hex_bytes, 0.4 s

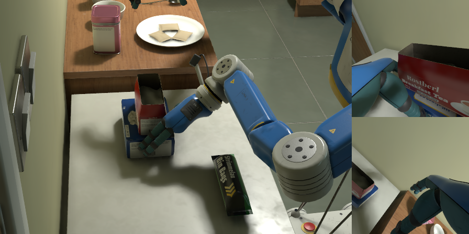R -24 599 1304, 0 100 0, -99 0 -17, 96, tips 15 -12 123, 21 106 124, 4 106 125. L -17 824 1072, -48 82 30, 54 0 84, 96, tips 14 14 122, 21 -107 124, 4 -106 125. Camera 862, 2 58 81, 100 -3 0

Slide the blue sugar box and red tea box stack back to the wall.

8017FF8008008008000008008008008008008008008008009B17409278008008001108107E580C800800800800800800
